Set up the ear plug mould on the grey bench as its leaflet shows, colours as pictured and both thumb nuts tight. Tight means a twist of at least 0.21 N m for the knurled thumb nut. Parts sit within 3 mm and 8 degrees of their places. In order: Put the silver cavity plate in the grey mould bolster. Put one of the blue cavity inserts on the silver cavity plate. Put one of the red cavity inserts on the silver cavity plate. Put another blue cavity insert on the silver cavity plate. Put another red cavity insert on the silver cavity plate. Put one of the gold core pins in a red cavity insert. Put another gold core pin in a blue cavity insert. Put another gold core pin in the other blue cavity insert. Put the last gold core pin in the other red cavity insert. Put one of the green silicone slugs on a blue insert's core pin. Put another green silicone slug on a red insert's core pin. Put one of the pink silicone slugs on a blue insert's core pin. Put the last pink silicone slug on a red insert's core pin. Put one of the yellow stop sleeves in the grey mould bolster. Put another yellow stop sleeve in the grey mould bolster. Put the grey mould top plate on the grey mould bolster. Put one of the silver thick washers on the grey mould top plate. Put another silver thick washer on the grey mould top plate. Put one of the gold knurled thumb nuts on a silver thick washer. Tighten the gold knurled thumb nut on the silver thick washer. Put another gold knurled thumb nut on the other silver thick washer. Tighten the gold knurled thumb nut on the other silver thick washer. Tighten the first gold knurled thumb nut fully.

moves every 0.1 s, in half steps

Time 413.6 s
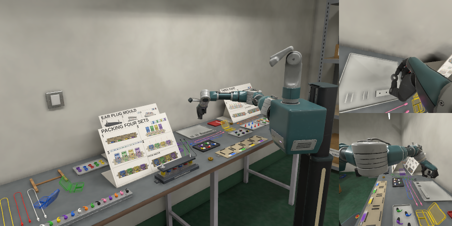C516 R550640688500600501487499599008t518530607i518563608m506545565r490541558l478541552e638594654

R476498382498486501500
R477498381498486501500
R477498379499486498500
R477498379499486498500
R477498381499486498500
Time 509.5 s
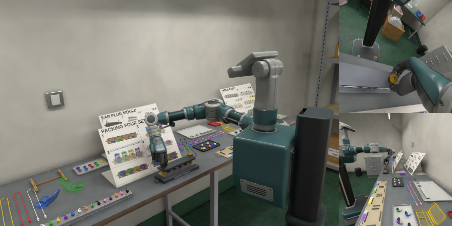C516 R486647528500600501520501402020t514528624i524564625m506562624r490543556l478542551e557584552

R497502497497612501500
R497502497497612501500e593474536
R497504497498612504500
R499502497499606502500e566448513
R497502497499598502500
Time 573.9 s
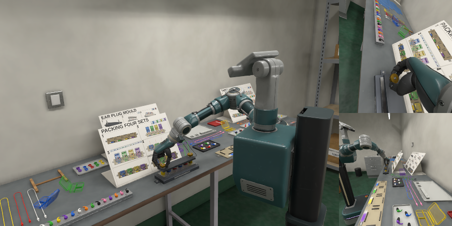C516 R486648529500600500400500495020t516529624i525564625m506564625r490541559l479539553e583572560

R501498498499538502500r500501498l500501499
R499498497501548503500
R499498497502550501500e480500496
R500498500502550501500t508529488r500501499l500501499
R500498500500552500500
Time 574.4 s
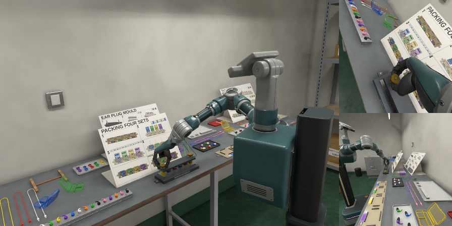C516 R486648528500600500405500532018t510530623i525563625m507564625r490542557l479540552e579573559

R501498498500550500500e467498490
R501498498500546500500t513529489i496486495m499485494r499501499l500501499
R501498498502532501500
Rt517529488m498484493
hold
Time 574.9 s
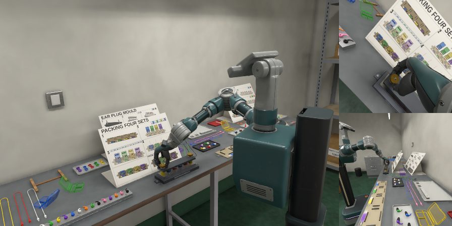C516 R486648528499600501420499560017t506531623i524562625m507564625r490543556l478542551e573573558

Rt519529488
hold
R499498497500506500500t520532486i497484494m500483492
R498496495500514500500t520533485i496482493m500485493
R495496491500520500500i496481493m500487494
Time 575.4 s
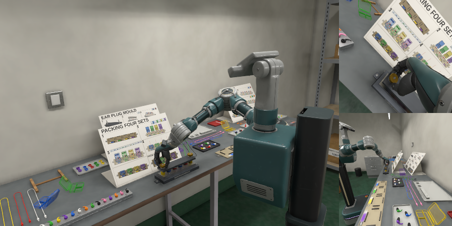C516 R487648529500600501422499562016t509531623i525564625m506561624r490543556l478542551e573573557

R493496491500524500500e474494489
R493496491500520500500e475490487
R493496491500512500500t521533484e485496494
Re493500497
Ri495480492
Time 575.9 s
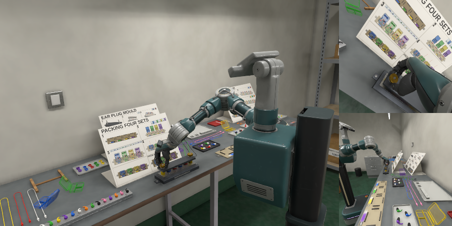C516 R487649529501600501430500572016t509531623i525564625m506561624r490543556l478542551e569572556

hold
Rt514526491i496485495m500490496
Rt506509498i499495499m500497499
Rt501500500i501500500m500501500
Rt501499500i501501500
Rt502499500i501503500m500501500
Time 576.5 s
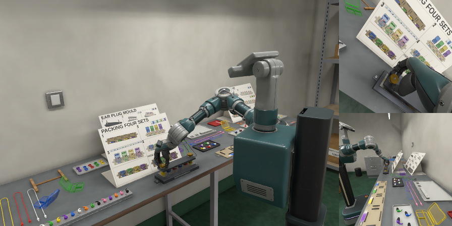C516 R486648529501600501430500572020t506528623i525564625m505562624r490543556l478542551e568572555

Rt503499500i500503500m500502500
Rt504495500i500506500m501506500r500499501l500499501
Rt508489501i499511500m501512500r500499502
Rt509489501i499509500m501514500r500498506l500499504
Rt505493501i499505500m501508500r500499504
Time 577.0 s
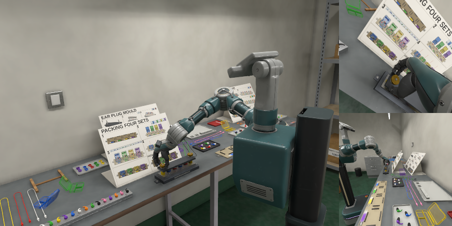C516 R485648528500600501430500572042t513518624i525575625m506575625r490541558l478540552e568572555

Rt502499500m500502500r501498504l501499506
Rm500498500r501498503
Rr500499503l501499504
hold
Rr500500502
Rr500500502
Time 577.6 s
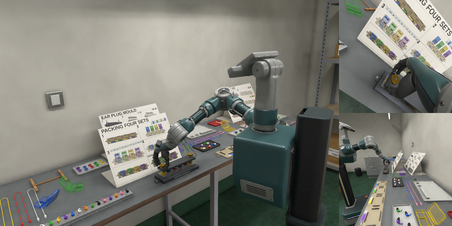C516 R486648528500600501430500572044t515517624i524576625m506576625r490539565l479539559e568572555

Rr500501501
Rr500501501
R503500499t500505500i500496500m500496500
R504500500t500508500i499496500r500501500
R504500500t500501500i500498500m500499500
Rt500503500i499498500m500498500
R501498498t501514497i499492498m500493498r500500498l500500498
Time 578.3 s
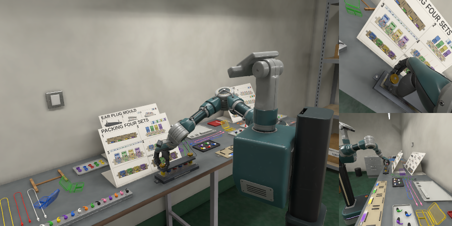C516 R486648528500600500430500572037t515521624i524573625m506573625r490541565l479539559e569572556

Rt500503500i500498500m500499500r500499500l501500500
Rt500496501i501502501r500500501l500500501
Rt500495501i501501501m500500501
Ri500496500m500496500
Ri500494500m500496501
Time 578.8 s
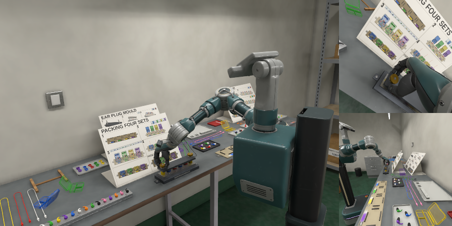C516 R486648528500600501430500572031t515522624i524569625m506569625r490541566l478539560e569572556

Ri500495500m500496500
Ri500495500m500496500
Ri500497500m500495500
Rt500501500i500499500m500499500
R502500496t501514497i499493498m500495498r500500499l501500499
Rt502527492i498487495m500489494r500500497l501500497
